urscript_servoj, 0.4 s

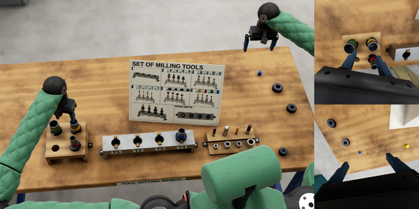R joints 101 44 -89 90 -82 98 -133, 851 -251 1061, 0 0 -100, 0 100 0, 110. L joints 117 91 -106 116 -85 100 8, 566 608 994, 0 -1 -100, -30 -95 1, 57. Torso joints 566. Base. Camera -387 272 2426, 57 -3 -82, -5 -100 0
servoj([1.7688, 0.7620, -1.5606, 1.5724, -1.4309, 1.7125, -2.3198]) # right
rq_move(0) # right
servoj([2.0337, 1.5887, -1.8417, 2.0240, -1.4906, 1.7378, 0.1407]) # left
rq_move(122) # left
set_torso([0.566])
set_base([0.000, 0.000, 0.0000])

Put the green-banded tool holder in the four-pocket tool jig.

servoj([1.7685, 0.7625, -1.5606, 1.5720, -1.4308, 1.7124, -2.3207]) # right
servoj([1.9818, 1.6165, -1.8312, 1.9272, -1.5388, 1.7091, 0.0134]) # left
set_base([0.000, 0.000, 0.0002])
